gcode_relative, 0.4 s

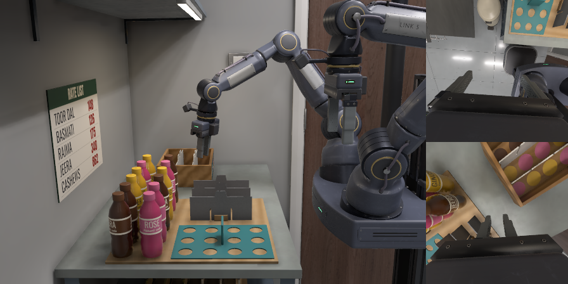R 544 -161 150, 12 -7 -99, -48 -88 0, 26. L 218 382 335, 0 0 -100, 0 -100 0, 110. Base. Camera 438 1218 510, 5 -97 -23, -100 -5 -2

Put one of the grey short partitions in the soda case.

T1 G91 G1 X-26.5 Y43.5 Z0.7 A0.0 B0.1 C16.4 S26.3
